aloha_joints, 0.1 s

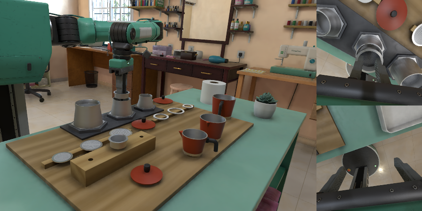R joints 109 52 -80 132 -65 100 -97, 380 -197 267, 1 0 -100, 0 -100 0, 110. L joints 104 73 -103 134 -87 87 -88, 403 315 120, 0 0 -100, 53 -85 0, 26. Torso joints 594. Base. Camera 1099 -144 337, -69 65 -31, 67 74 6
[1.817, 1.277, -1.803, 2.344, -1.517, 1.521, -1.529, 0.24, 1.895, 0.915, -1.397, 2.312, -1.137, 1.746, -1.690, 1.00, 0.594, 0.000, 0.000, 0.000]

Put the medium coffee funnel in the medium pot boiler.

[1.808, 1.279, -1.807, 2.343, -1.528, 1.514, -1.532, 0.27, 1.895, 0.915, -1.397, 2.312, -1.137, 1.746, -1.690, 1.00, 0.594, 0.000, 0.000, 0.000]
